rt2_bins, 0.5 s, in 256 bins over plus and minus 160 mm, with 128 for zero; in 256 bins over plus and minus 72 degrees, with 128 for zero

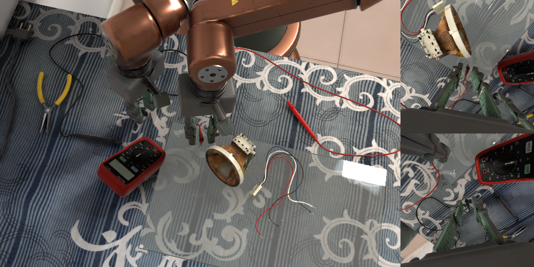R 524 -35 791, -2 2 -100, 97 -26 -2, 26. L 528 97 793, 8 2 -100, 51 -86 2, 26. Camera 954 232 1805, -39 -12 -91, -39 92 4

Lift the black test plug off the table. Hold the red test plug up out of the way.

0 128 128 128 128 128 128 255 127 128 128 128 128 128 255
